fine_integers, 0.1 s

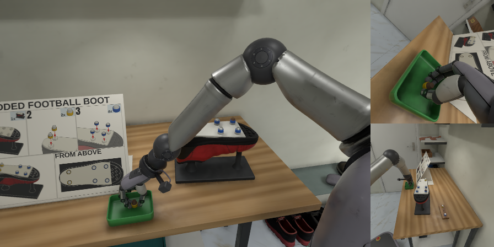R 527 90 21, 0 0 -100, 68 73 0, 14, tips 13 26 104, 20 52 105, 5 52 106, -8 36 47. Base. Camera 101 304 510, 64 -61 -47, -70 -72 0
52724,8957,2073,11442,29242,-5,1367,1283,2574,10428,1986,5185,10528,450,5217,10559,-827,3579,4704,0,0,0

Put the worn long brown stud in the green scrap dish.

52733,8965,2080,11440,29240,-8,2063,1283,2174,10428,1986,5585,10528,450,5617,10560,-825,3512,4702,1,2,2
